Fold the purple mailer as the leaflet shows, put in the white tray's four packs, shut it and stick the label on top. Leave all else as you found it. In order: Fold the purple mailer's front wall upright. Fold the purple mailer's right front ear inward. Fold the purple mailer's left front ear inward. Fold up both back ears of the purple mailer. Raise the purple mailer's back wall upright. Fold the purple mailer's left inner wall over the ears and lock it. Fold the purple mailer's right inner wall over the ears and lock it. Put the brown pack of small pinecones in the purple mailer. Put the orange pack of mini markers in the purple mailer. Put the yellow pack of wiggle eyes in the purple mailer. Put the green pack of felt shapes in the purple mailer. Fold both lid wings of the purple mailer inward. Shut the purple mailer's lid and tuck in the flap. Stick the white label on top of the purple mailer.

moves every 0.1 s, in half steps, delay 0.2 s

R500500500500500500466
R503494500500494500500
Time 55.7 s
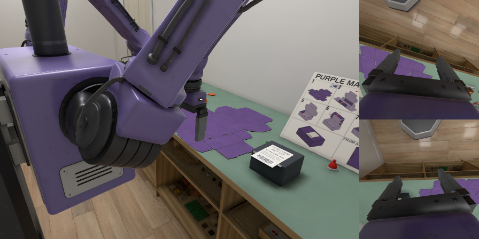C525 R507581401500600500437500578094e523481332 L463579478500600500437500578094e419469431

R508488500500484500500
R518474498500466500500
R530464498500446500500
R535460498500434500500e538530462
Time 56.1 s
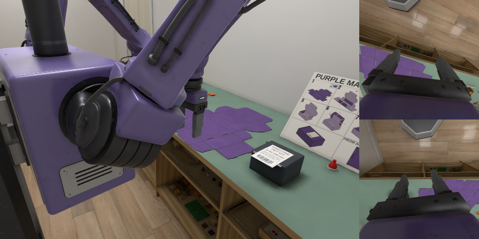C525 R509579401500600500430500572060e524481331 L463579478500600500437500578094e419469431

R538466497500428500500e543536466
R541478497500426500500
R541486497500424500500
R541492497499424499500
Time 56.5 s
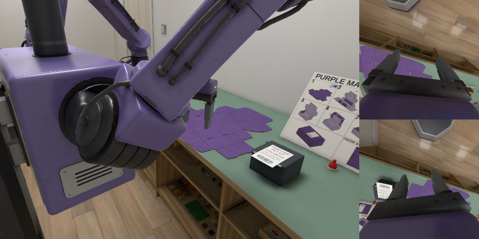C525 R515573401500600500407500536060e531487324 L463579478500600500437500578094e419469431

R538494497499426499500e535540483
R538494497500426500500
R539496496500426500500
R541496497500426500500
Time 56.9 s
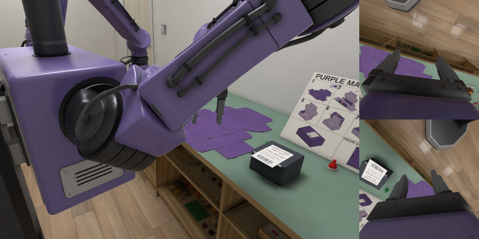C525 R522571401500600500400500490060e537494321 L463579478500600500437500578094e419469431

R541496497501426499500
R534496499501436499500
R524496498500450500500e515526492
R516498498499470499500
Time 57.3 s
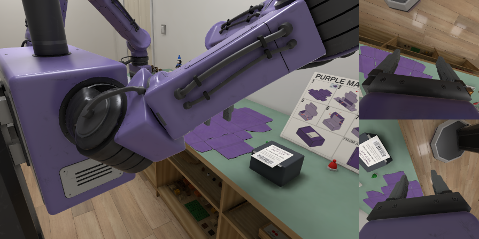C525 R530570400500600500415500448060e541500318 L463579478500600500437500578094e419469431

hold
R503500500500496500500
hold
hold
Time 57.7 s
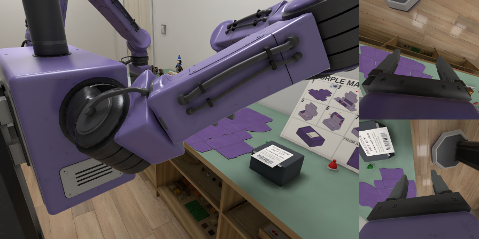C525 R532570400500600500422500437060e543502318 L463579478500600500437500578094e419469431

hold
B500500502
B500500508
B500500517
B500500526
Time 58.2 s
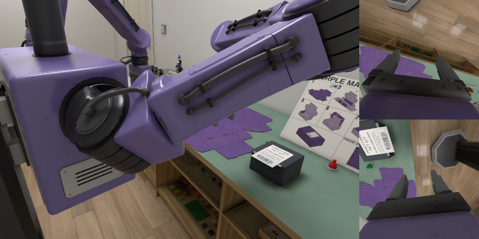C525 R531570401500600500423500436060e543502319 L462579478500600500437500577094e419469431

R497498503 B500500534
L497500500 B500500541
L497500500 B500500549
R499500501 B500500555
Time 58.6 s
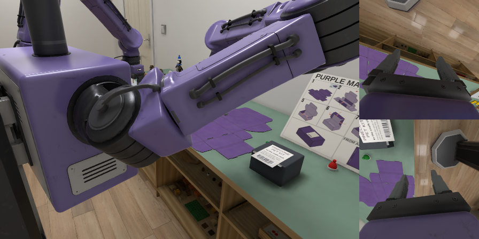C525 R527570410500600500429500429060e546502330 L451579481500600500430500571094e412469430

B500500562
L499500501 B500500567
L497500500e507500496 B500500572
B500500576
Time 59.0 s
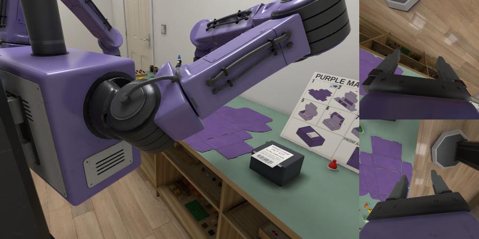C525 R516570427500600500443500418060e550502352 L429579483500600500418500557094e400469426

B500500580
B500500582
B500500584
B500500585
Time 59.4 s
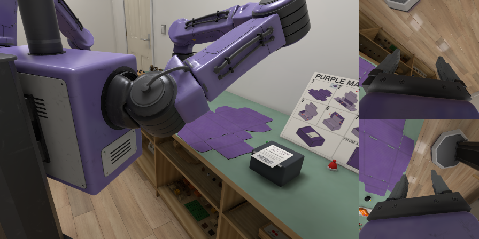C525 R498570446500600500463500407060e549502380 L400579480500600500407500537094e386469418

B500500585
B500500584
B500500583
B500500581
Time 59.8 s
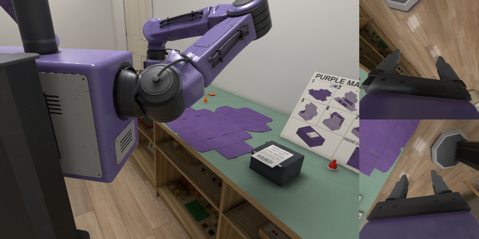C525 R475570461500600499487499401060e540502409 L371579469500600500401500513094e373469405

B500500577
B500500573
R500500500 B500500568
B500500562
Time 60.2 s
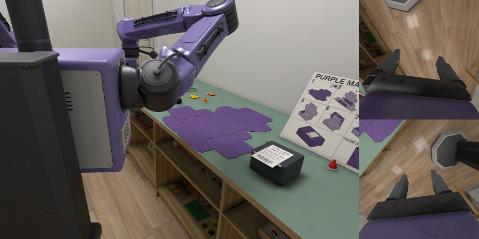C525 R451570469500600500510499401060e526502434 L348579453500600500401500490094e364469392

B500500556
B500500549
L501500501 B500500542
R503500500 B500500534
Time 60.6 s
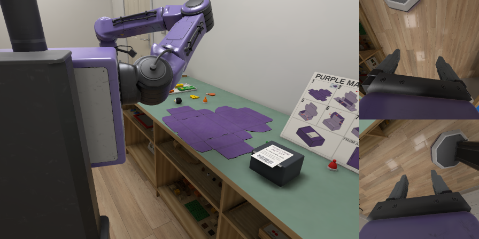C525 R432570471500600500527500404060e512502449 L333579438500600500404500473094e360469381

B500500527
B500500518
L501498501 B500500510
R503500500 Le493500496
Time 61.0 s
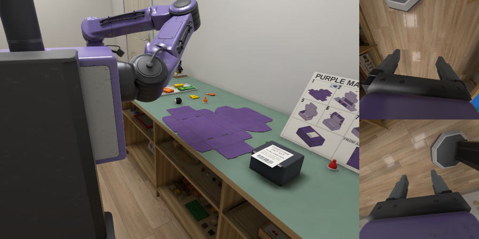C525 R423570471500600500535500406060e504502456 L327579430500600500406500465094e359469375

hold
L501500501
hold
hold
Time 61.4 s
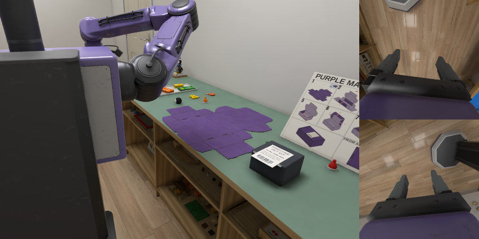C525 R423570471500600500536500407060e504502456 L327579430500600500406500465094e358469374

hold
L503500500499502499500
L517506499496514496500
L541516500490536493500e472506506
L567524502484562488500e449510510
L589524504481588485500e427518513
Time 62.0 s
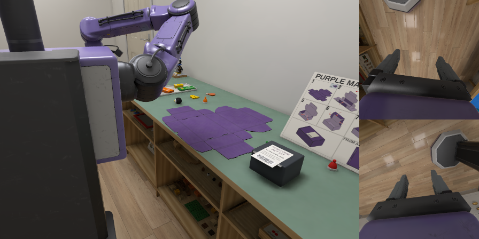C525 R423570471500600500536500407060e504502456 L329580430501600498405501469094e356469375

L599516508482606481500e410526517
L600500517490618482500e399534514
L589482529499622483500e396544512
L571466542511616488500e398550506
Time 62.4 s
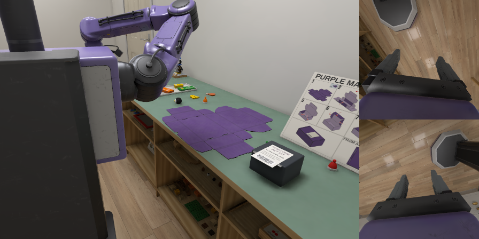C525 R423570471500600500536500407060e504502456 L345583431506599485403509523094e342474378

L551452554521604492500e407552500
L531446557525584496500e419550495
L517448552525564499500e435542493
L507458539520542502500e453532494
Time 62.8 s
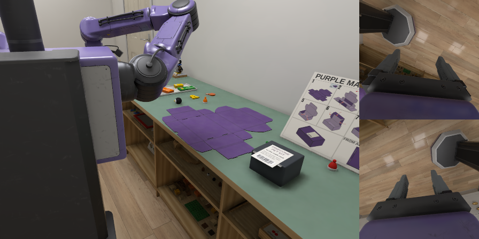C525 R423570471500600500536500407060e504502456 L357577439502599489442510581094e325482378

L502474524513524501500
hold
hold
hold
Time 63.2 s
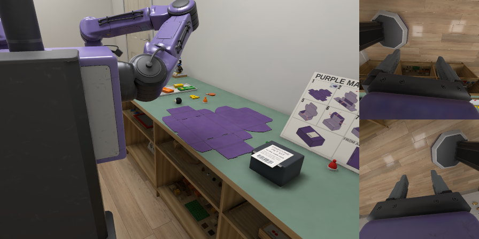C525 R423570471500600500536500407060e504502456 L358570446500600500464500593094e319486377

hold
hold
B502500500
B510500500
B523500500
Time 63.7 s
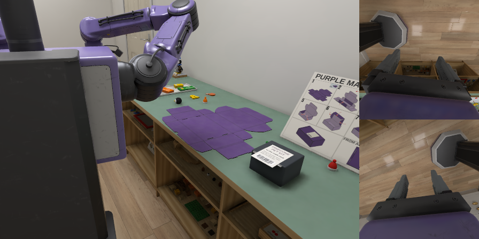C525 R423570471500600500536500407060e504502456 L358570446500600500465500594094e319487377

L497502506 B536500499
L496504510 B547500498
B556500498
B562500498
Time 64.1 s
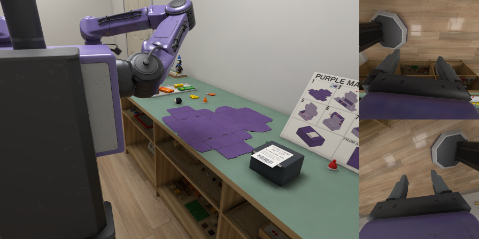C525 R418570484500600500535500407060e499502469 L353570458500600500465500594094e314486390

B564500498
B565500498
B563500498
B558500498
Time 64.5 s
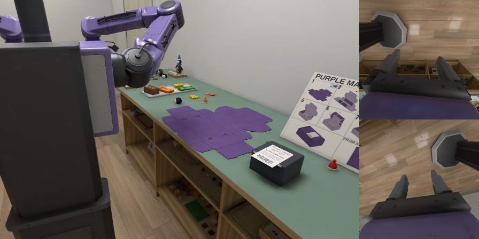C525 R409570509500600500535500406060e490502494 L344570484500600500465500594094e305486416

B551500498
B541500498
B529500499
B516500500
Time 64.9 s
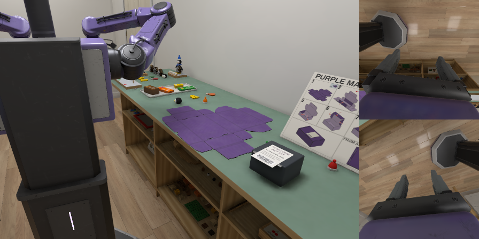C525 R402571531500600499535499406060e483502514 L337571506500600499466501594094e297486437

hold
hold
hold
hold
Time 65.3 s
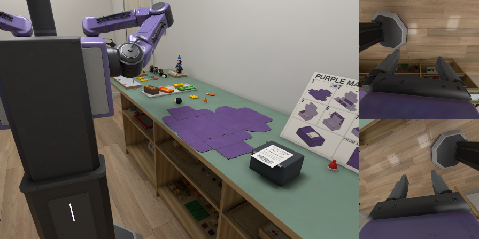C525 R401570534500600499534499406060e482502518 L336570509500600500466500594094e296486441

hold
hold
B500500497
B500500490
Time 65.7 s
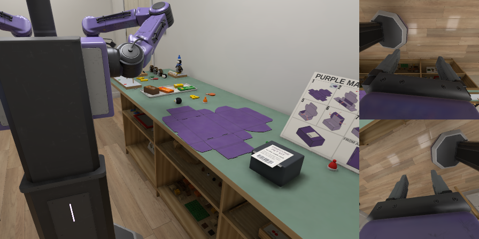C525 R401570534500600499534499406060e482502518 L336570509500600500466500594094e296486441

B500500482
B500500474
B500500467
R503500500 L503500500 B500500460
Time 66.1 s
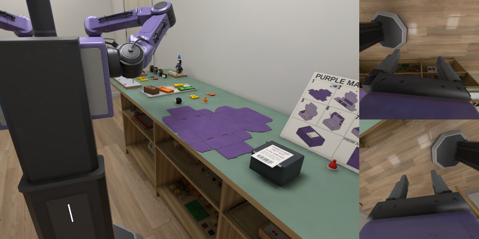C525 R406570534500600500530500405060e486502514 L340570512500600500470500595094e297486446

B500500454
L503500500 B500500448
B500500442
B500500436
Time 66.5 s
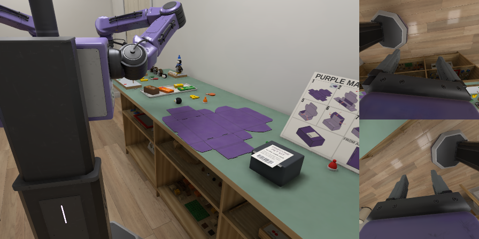C525 R420570533500600500517500402060e498502502 L352570520500600500483500599094e301486460

B500500431
R501500499 B500500427
B500500423
B500500420
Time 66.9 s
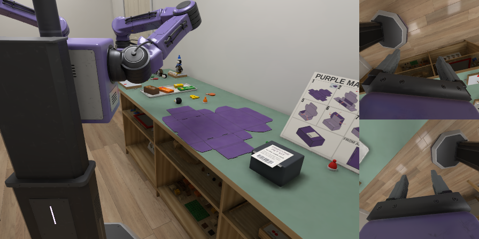C525 R442570527500600500497500400060e512502482 L373570528500600500503500600094e310486480

B500500418
B500500416
L501498499 B500500414
R501498499 B500500413
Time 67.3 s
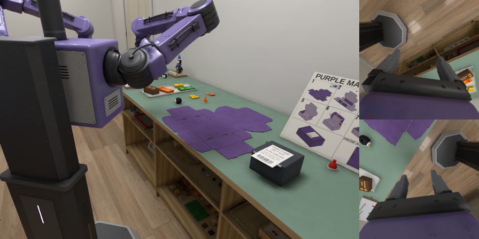C525 R466570515500600500474500404060e523502455 L399570533500600500527500596094e327486501

B500500414
L500500500 B500500415
B500500416
B500500418
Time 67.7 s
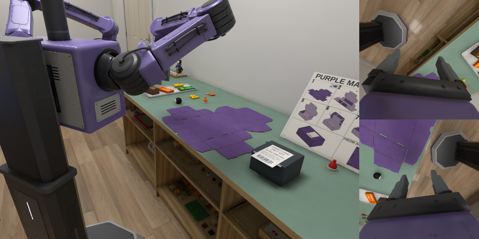C525 R488570497500600500450500413060e527502424 L427570531500600500550500587094e349486518

B500500422
B500500425
B500500429
R499500501 B500500434
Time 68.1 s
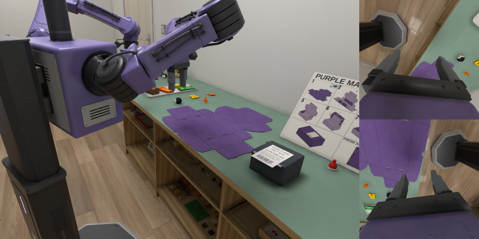C525 R502570475500600500431500427060e524502395 L451570523500600500569500573094e373486528

B500500440
B500500445
B500500451
L499500501 B500500458
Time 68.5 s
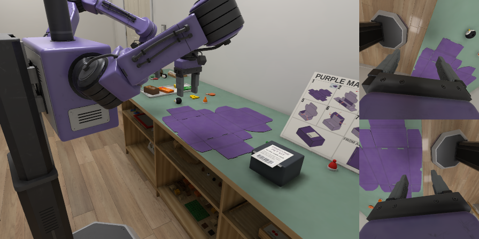C525 R510570457500600500419500441060e517502374 L469570512500600500581500559094e393486532

B500500465
R499500501 B500500472
B500500479
L499500501 B500500486
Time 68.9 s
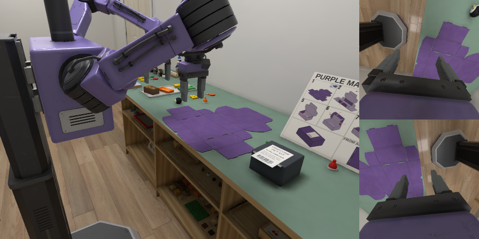C525 R513570445500600500413500450060e511502362 L478570505500600500587500550094e404486533

R500500503 L497500503
hold
hold
hold
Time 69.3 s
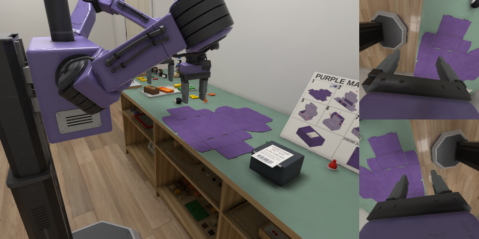C525 R514570442500600500412500452060e510502360 L480570503500600500588500547094e407486533

hold
hold
R505508513501500501500 L503514491497500500460
R511518529504500501500 L505530480496500499460
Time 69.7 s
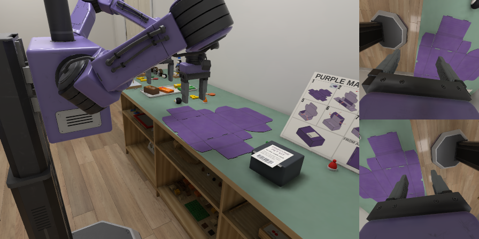C525 R514570443500600500412500452060e510502360 L480570503500600500588500548094e407486533

R521536556506500503500 L512558461491500497460
R532550577507500504500 L517580447489500498460
R538560591510500507500 L521596437486500498460
R541564596511500505500e529548577 L521602434484500496475e574540498
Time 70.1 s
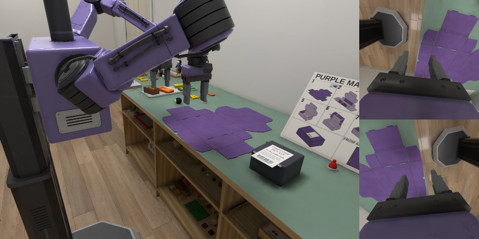C525 R517575451498600503412499452060e513504367 L481579498501600496588501548025e413488533

R541566596513500504500 L521602431484500496500e575546496
R540566598513502504500 L519604433484500496500e575550494
R538564599514502505500 L521606446487500496500e576554489
R538564599514502505500 L520606461490500496500e569556488
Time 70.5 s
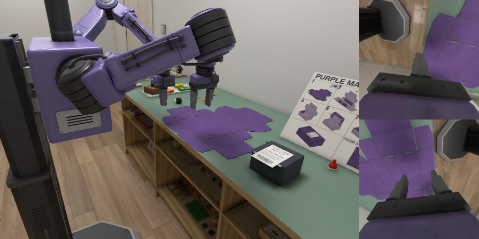C525 R524587468494599509412499452060e517513382 L485597486502599487588505547000e426496532

R540564598513500504500 L515588481
R540566598513500504500 L511564494
R540564598513500504500 L507534501
R537566595513502504500 L501516501
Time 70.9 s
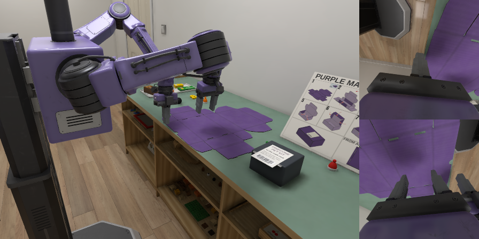C525 R531599486491598516412499453060e517524397 L488613481503598483588506547000e437504530

R532578580510502504500
R523588560509502503500
R514576535
R506554514
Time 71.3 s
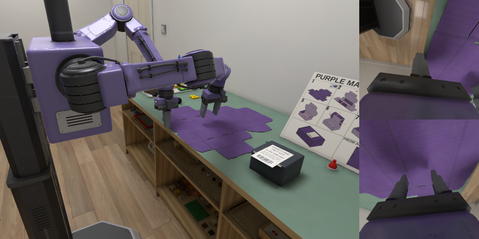C525 R537612500487597521412499453060e512538413 L488615481504598482588505547000e438505530

R503530503
R500518500
hold
hold
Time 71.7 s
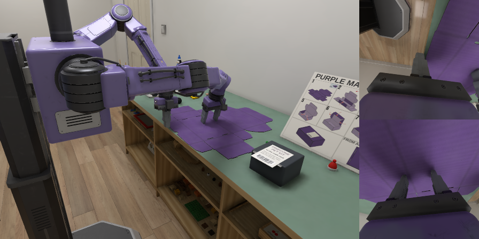C525 R538618502488596523411500454060e510543416 L488615481504598483588505547000e438505530

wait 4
L506502503
hold
hold
L503500503
